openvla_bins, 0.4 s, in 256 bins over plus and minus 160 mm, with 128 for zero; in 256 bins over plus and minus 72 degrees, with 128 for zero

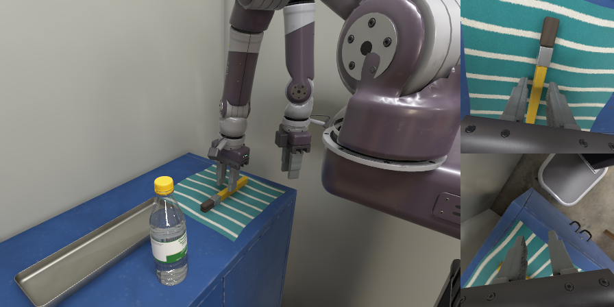R 164 47 763, -1 91 42, 24 41 -88, 33. L -10 83 780, -10 88 47, -78 -36 51, 30. Base. Camera 456, 2 -91 -42

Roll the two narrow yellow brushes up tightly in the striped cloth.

119 142 137 128 104 117 89 145 154 71 124 129 123 89 128 128 128
